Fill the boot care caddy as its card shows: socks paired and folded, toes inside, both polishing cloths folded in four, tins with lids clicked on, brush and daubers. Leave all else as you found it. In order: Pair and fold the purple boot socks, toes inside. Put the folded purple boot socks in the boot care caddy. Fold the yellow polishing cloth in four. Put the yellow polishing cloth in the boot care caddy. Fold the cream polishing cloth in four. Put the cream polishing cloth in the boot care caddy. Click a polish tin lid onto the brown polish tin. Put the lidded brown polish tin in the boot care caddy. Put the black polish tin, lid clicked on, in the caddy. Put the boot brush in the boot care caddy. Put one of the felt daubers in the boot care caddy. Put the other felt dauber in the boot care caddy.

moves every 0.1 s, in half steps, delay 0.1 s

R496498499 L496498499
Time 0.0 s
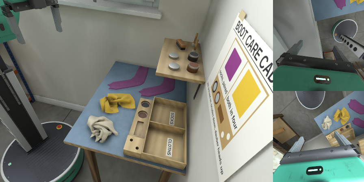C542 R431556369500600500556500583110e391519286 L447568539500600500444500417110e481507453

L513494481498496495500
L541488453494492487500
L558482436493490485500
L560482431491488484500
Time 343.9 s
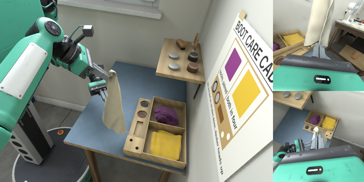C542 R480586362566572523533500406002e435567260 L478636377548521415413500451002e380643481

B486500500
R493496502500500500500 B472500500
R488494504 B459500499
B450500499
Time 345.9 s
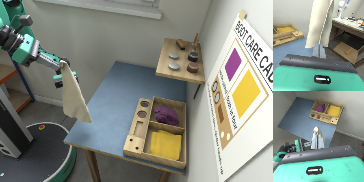C542 R435586372566572523533500405002e389567270 L432637387548521415413500451002e335643492

hold
hold
hold
hold
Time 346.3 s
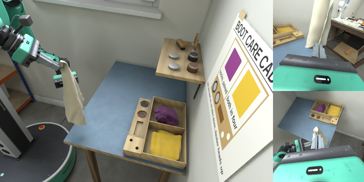C542 R435586372566572523533500405002e389567270 L432636387548521415413500451002e335643492

hold
hold
hold
hold
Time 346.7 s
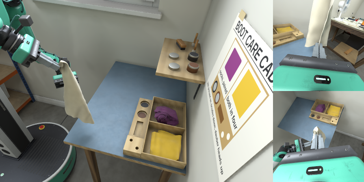C542 R435586372566572523533500405002e389567270 L432637387548521415413500451002e335643492

R494504500499496502500 L498498510504504501500
R489508500497490503500 L497496518510508502500
R485514501496486505500 L497494526514512503500
R483516500496484505500 L497494531516514504500
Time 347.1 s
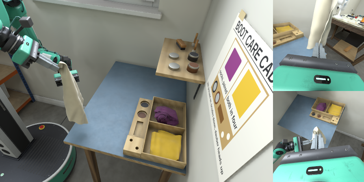C542 R433588372563573525537499407002e388567269 L432636390544525414411502455002e337643494

R482518497495482507500 L497494531516516504500
R482520497495482507500 L497494531515516506500
R482522497495482507500 L495494530517516506500
R482520497495482507500 L496494528518516504500
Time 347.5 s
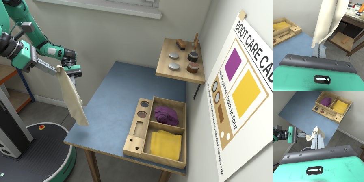C542 R430592372557577529548498412002e384567266 L432635396534536413407503465002e346639504

R483520500496482505500 L496494528516516504500
R484522498494480504500 L495494526516516504500e545482528
R484522498493482506500 L495494526518514503500
R486522497492482505500 L495494524519512501500
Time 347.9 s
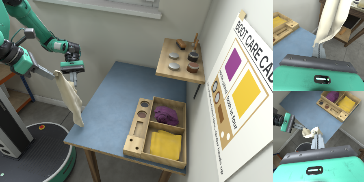C542 R427597371549580534560497420002e380568263 L431635402522548415403503476002e356635512

R486524497490482505500 L495496524520512499500
R486524497490484505500 L495496524520512499500
R484526496490484505500 L495494524522510499500
R484528496490484505500 L495494524522510498500
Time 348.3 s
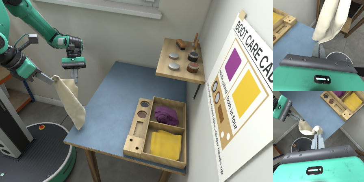C542 R424603370540585534571494430002e380568263 L430634408514562423401507487002e365631517

R487528495490484505500e503494503 L494494523520510497500
R487528495488484504500 L494496523520510497500
R486526497489484502500 L494496521520512497500
R486528497490484503500 L497494520520512497500
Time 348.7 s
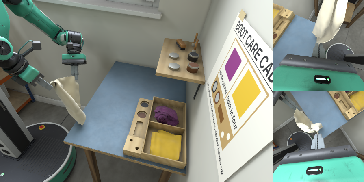C542 R422610369534589531580491440002e380568263 L429633413511573433401510496002e372626521

R489528496490484505500 L497494520522510498500
R489528496490484505500 L496496518522510498500
R488528498488484504500 L496498516520510499500
R490528498488484504500 L499498515520510497500e534494489
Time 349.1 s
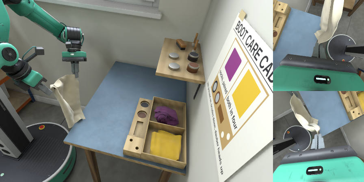C542 R420615369528592528586489450002e381569264 L429633417508582444401512504002e381622522

R492526499490484505500 L499500515523508496500
R493526497488484504500 L500500513523504496500
R493526497487486501500 L500498511522504493500
R493526497485490501500 L500498511522504493500
